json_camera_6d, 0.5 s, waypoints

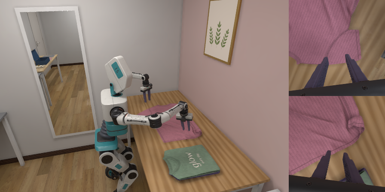R 360 282 1573, 24 81 54, 90 3 -44, 36. L 33 45 1951, 9 91 41, -70 36 -62, 50. Base. Camera 1050, -3 -90 -43
{"right": {"position": [0.360, 0.282, 1.573], "rotation": [0.367, -0.587, 0.721, 0.899, 0.026, -0.436], "gripper": 0.036}, "left": {"position": [0.033, 0.045, 1.951], "rotation": [0.708, 0.231, -0.668, -0.700, 0.356, -0.619], "gripper": 0.050}, "base": [0.000, 0.000, 0.000]}

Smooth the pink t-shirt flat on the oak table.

{"right": {"position": [0.306, 0.279, 1.564], "rotation": [0.097, -0.515, 0.852, 0.986, -0.066, -0.152], "gripper": 0.039}, "left": {"position": [-0.001, 0.072, 1.947], "rotation": [0.509, 0.334, -0.793, -0.859, 0.259, -0.442], "gripper": 0.051}, "base": [-0.001, 0.000, 0.000]}
